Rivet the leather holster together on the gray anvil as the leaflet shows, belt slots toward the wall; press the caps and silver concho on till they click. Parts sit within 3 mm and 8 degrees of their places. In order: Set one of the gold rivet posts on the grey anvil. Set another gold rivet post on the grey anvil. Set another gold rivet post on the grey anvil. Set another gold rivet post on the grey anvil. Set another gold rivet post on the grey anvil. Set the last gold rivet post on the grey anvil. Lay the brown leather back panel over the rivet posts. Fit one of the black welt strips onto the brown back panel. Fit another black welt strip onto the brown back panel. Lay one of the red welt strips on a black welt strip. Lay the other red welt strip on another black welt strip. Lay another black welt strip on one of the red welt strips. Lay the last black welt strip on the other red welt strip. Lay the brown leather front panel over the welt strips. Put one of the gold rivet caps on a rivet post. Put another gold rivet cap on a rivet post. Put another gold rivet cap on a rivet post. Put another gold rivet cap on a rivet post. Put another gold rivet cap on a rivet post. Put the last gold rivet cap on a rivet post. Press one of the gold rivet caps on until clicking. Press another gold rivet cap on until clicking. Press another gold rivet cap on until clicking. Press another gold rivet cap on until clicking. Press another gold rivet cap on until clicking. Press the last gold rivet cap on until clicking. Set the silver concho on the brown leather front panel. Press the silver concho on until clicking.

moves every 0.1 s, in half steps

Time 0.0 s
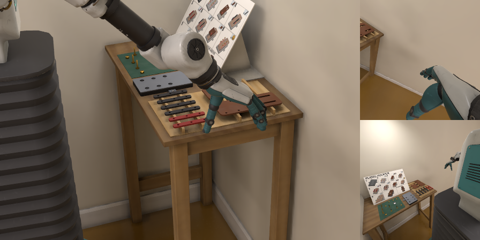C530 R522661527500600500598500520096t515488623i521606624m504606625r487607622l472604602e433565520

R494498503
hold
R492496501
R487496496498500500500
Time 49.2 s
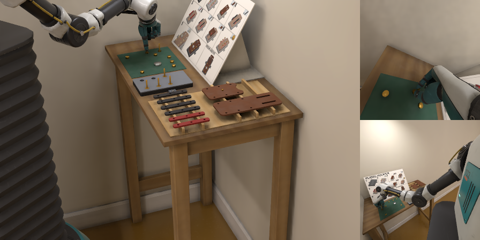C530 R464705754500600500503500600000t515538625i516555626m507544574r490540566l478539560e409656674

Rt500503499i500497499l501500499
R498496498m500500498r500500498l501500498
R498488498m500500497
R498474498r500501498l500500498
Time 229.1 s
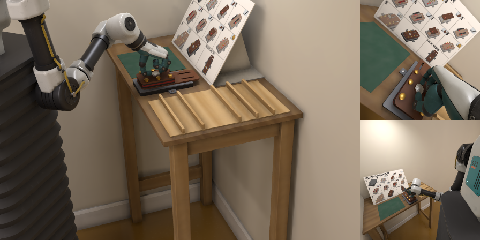C530 R474702683500600500592500539012t517528607i517565608m507545565r490542558l478541552e408678609

Rt500499500i500501500r500499500
Rt500496500i500503500r500499500
R498498500t500495500i500504500
R498496500t500497500i500504500m500499503r500500502l500499502
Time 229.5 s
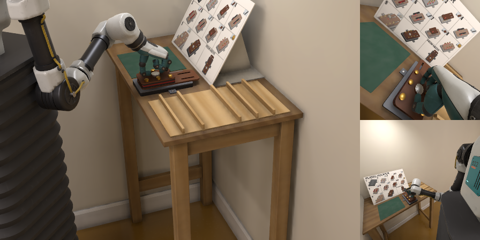C530 R474702683500600500592500539018t517524607i517569608m507545565r490541558l478541552e408678610

R498490500m500499505r500500504l500500503
R498482500m500499507l500500503
R498470500m500500506r500500502l500500503
R498464500r500500502
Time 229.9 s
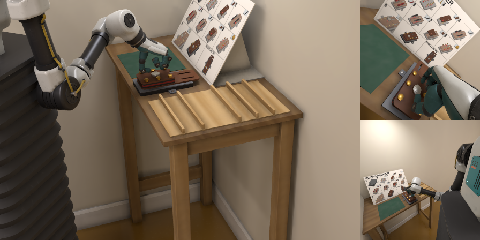C530 R474699683500600501592499539019t517523607i517570608m507543573r490541562l478541556e409678610

R498466500r500500502
R498474500r500500502l500500501
R498484500m500500501r500500502
Rr500500502
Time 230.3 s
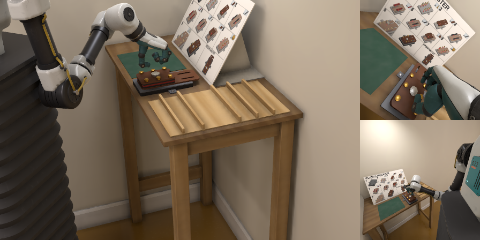C530 R474695683500600500592500539019t517523607i517570608m506544574r490541565l478541558e410677612

R498496500l501499501
Rr500499501
hold
Rt503502501i499503501m500500501
Rt524514503i499520507m499499515r500499505l500500501
Rt543533496i501541508m497529545r498509535l500499514
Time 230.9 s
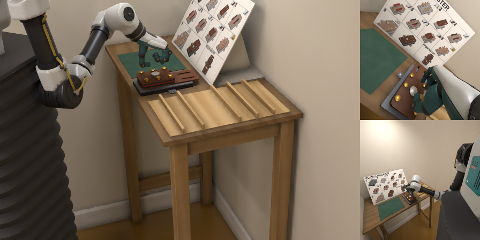C530 R474694683500600500592500539018t525527609i516577611m506542579r490539567l479540559e410677612

Rt544550482i505557495m497582543r494552554l493520540
Rt522558470i510549482m499601511r492595530l483563538
Rt496550469i508524486m501573484r494587498l481576513
Rt486530481i505509492r499547482l488559485
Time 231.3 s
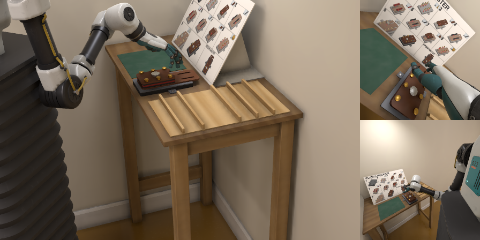C530 R474694683500600500592500539034t569591581i525638602m504641613r482626613l463596603e410677612

Rt491511492i500499501m500506495l497524485
Rt497494505i494478517m499478513r501494504
Rt495479513i491445528m499431515r503455516l501485510
Rt485465513i493422520m501405481r506414496l510442512
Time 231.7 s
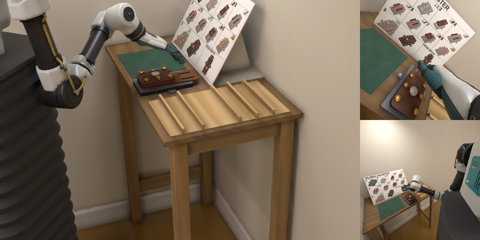C530 R474694683500600500592500539007t556594582i520615620m503616624r484622614l460616592e410677612

Rt472457503i497436506m503427454r506418458l516423482
Rt472464494i500467498m502469456r504454447l514443460
Rt480476493m501494480l510479463
Rt490490496i500497499m500499494l503498484
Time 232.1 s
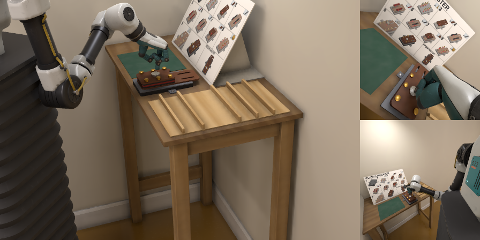C530 R474694683500600500592500539000t526548583i516555626m506544577r490540569l477539565e410677612

Rm500500498l501500495
R498502500t498498499i501495498
R496508501m500500499
R496514501
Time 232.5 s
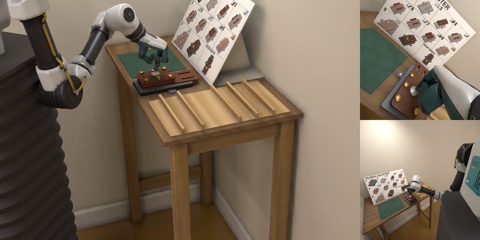C530 R474695683500600500592500539000t521545580i517549624m506544575r490540566l478539560e410677611

R494516501
R494516499
R493518497i499504502
R493520497i500500501
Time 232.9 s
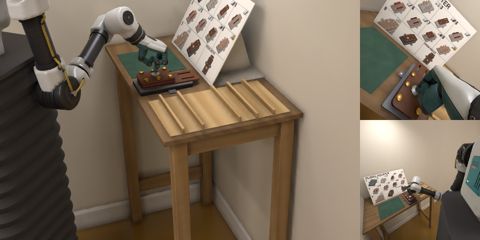C530 R474697683501600501592498539000t521544580i517548624m506544574r490540566l478539560e409678611

R493522497496500503500i499502501
R494524499i499500500
Ri499500500
Ri500501500
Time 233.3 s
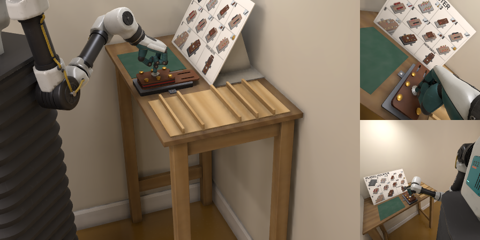C530 R474697683502600502592498539000t521544580i517546624m506544574r490540566l478539560e409678611

hold
hold
R491504497
R491484497
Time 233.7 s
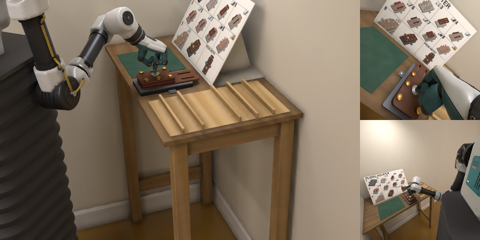C530 R473697683500600501592499539000t521544580i518546624m506544574r490540566l478539560e409678611

R494454499i499503501
R498426500i499502501
R498418500i500502501
R498426500
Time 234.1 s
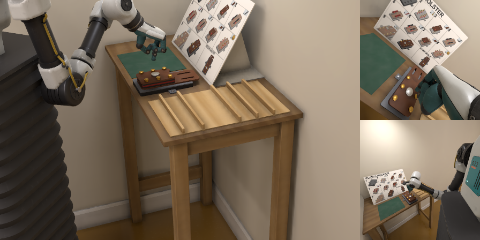C530 R473684683500600500592500539000t521544580i517548625m506544574r490540566l478539560e411677615

R498438502
R498454502
R498474500
hold
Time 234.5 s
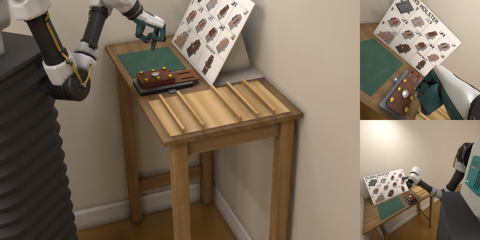C530 R473677683500600500592500539000t521544580i518548625m506544574r490540566l478539560e415676620

hold
hold
Rt500500502i499503501m500500501
Rt499498518i498518504m500501512r500499505l500500501
Rt497481538i500536504m499509532r499501524l501497514
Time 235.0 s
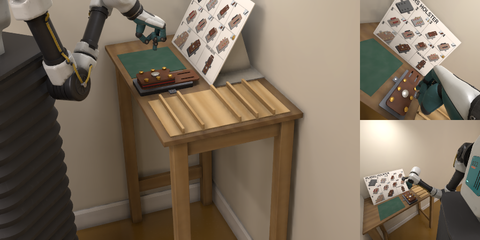C530 R473677683500600500592500539000t520543592i516559627m506543583r490539570l478538561e415676620

Rt495458539i501545500m498538545r498527549l498510538
Rt496449522i504538496m498559535r498555548l494543545
Rt498464506i504524496m499550516r498562526l493561527
Rt499483499i503512497m500527502r500535505l496552503
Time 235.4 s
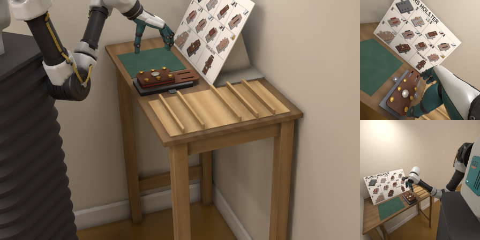C530 R473677683500600500592500539095t516492624i520602625m504602626r487597623l472587609e415676620

Rt499493499r500516498l500524494
Rr500507499l501508496
Rl500504498
Rl500502499
Rl500501499
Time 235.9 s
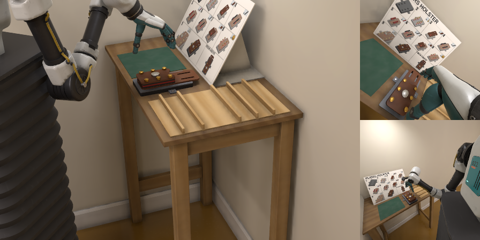C530 R473677683500600500592500539096t515488623i521606624m504606625r488606622l472604603e415676620

Rl500501499
hold
Rl500501500
hold
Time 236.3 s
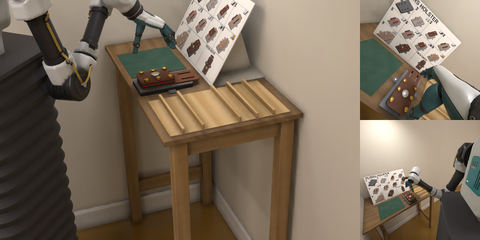C530 R473677683500600500592500539096t515488623i521606624m504606625r488607622l472605602e415676620

hold
hold
hold
hold
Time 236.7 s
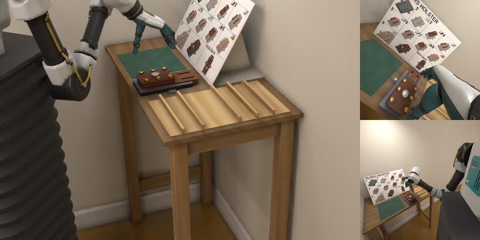C530 R473677683500600500592500539096t515488623i521606624m504606625r488607622l472605602e415676620

hold
hold
hold
hold
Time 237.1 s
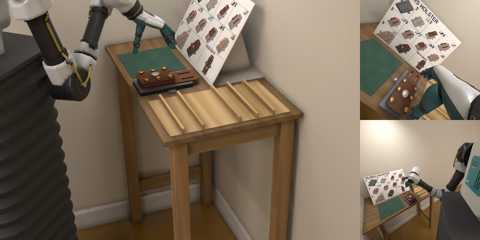C530 R473677683500600500592500539096t515488623i521606624m504606625r488607622l472605602e415676620

done
